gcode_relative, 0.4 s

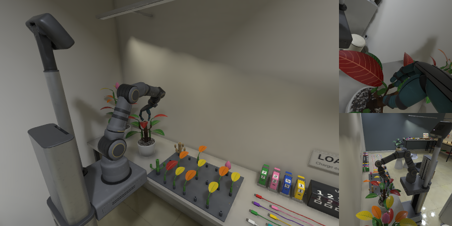R 427 161 300, 0 0 -100, -47 88 0, 30, tips 12 18 105, 20 61 106, 6 60 106. Base. Camera -283 -624 715, 74 59 -34, 62 -78 -2

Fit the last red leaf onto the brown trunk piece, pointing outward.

G91 G1 X-11.7 Y-91.9 Z9.6 A2.5 B-4.0 C-8.0 S30.1
